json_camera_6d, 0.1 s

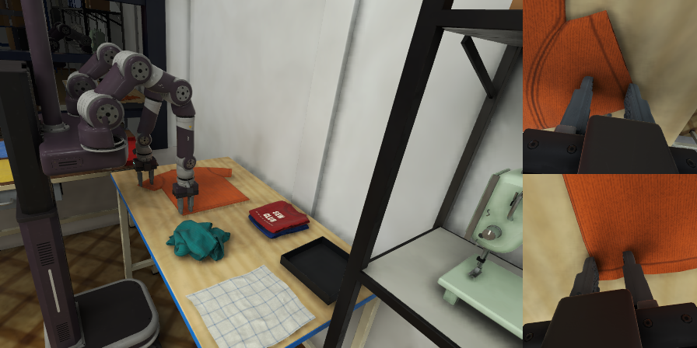R -320 149 1283, -11 90 41, 82 -15 55, 32. L -553 40 1461, -10 91 41, -82 15 -55, 40. Base. Camera 711, 11 -91 -41
{"right": {"position": [-0.320, 0.149, 1.283], "rotation": [-0.561, -0.397, 0.726, 0.820, -0.152, 0.551], "gripper": 0.032}, "left": {"position": [-0.553, 0.040, 1.461], "rotation": [0.561, 0.391, -0.730, -0.822, 0.154, -0.549], "gripper": 0.040}, "base": [0.000, 0.000, 0.000]}

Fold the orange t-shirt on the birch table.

{"right": {"position": [-0.321, 0.153, 1.285], "rotation": [-0.561, -0.397, 0.726, 0.820, -0.145, 0.554], "gripper": 0.032}, "left": {"position": [-0.553, 0.043, 1.462], "rotation": [0.561, 0.391, -0.729, -0.822, 0.156, -0.548], "gripper": 0.040}, "base": [0.000, 0.000, 0.000]}
